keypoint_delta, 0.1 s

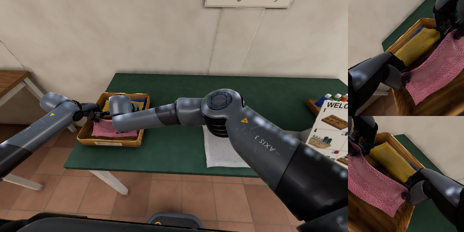R -216 554 435, 0 100 -6, -8 6 100, 3, tips 19 43 121, 25 62 125, 6 62 125, -13 55 121. L -393 556 438, 0 100 -8, -14 -8 -99, 0, tips 18 -44 121, 25 -61 125, 6 -59 124, -13 -54 121. Base. Head 4 50. Camera 629, 0 77 64, 100 0 0

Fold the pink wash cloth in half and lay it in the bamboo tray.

R500501501499500505500500496t503524488i498480492m500489495r500500500 L500501501500499501500499501t503476488i498520492m500509496r500500500 B500500500 E500500
